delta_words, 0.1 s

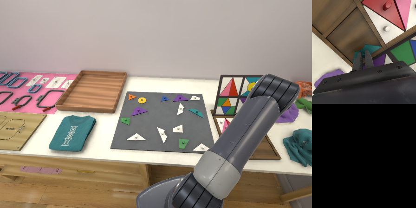R 537 662 509, 0 100 0, -94 0 35, 10. Base. Camera 690, 0 73 69, 100 0 0

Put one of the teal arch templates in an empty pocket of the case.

R right 1 away 1 tipaway 0 open 15 B500500500
